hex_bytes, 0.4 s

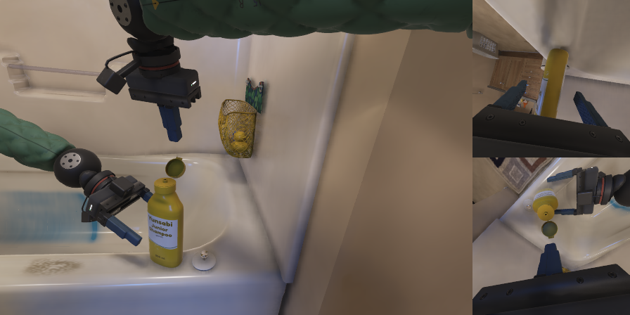R -107 126 428, 11 94 32, -95 0 32, 0. L -150 325 409, 86 42 -29, 31 0 95, 93. Camera 410, 3 36 93, 100 -10 0

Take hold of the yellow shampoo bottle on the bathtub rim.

8007FD801800800801FF67E47FE9CC8047EB8053A7
